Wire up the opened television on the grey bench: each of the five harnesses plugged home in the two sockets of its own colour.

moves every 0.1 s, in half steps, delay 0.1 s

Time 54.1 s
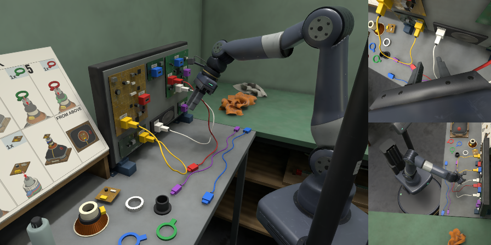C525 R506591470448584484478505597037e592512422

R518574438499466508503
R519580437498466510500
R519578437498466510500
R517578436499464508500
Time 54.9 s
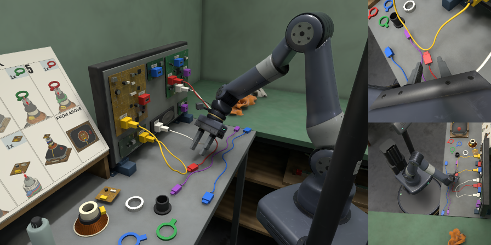C525 R512623444452577458434501575040e584516428

R503506492500496500500
hold
hold
R491516490500502500500
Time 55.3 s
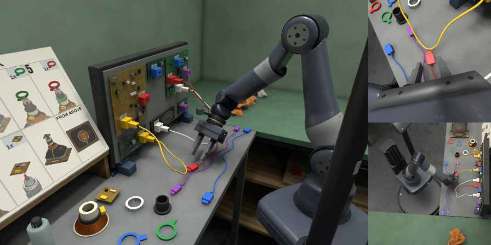C525 R513625442453577456431500573040e582517429

R482532481
R482534481500502500500
R486524486
R492518493
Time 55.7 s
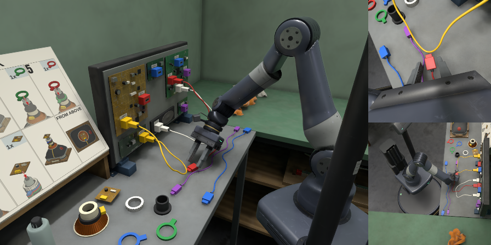C525 R509631439453577457432500574040e578519430

R495510496
R499504497
hold
R503500499500500500460
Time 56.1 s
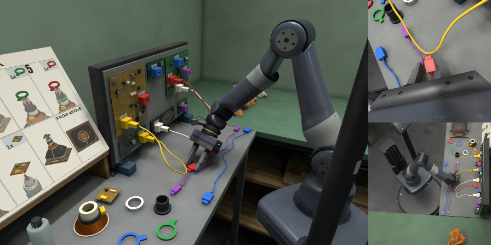C525 R508633438453577457433500574040e575520431

hold
hold
hold
hold
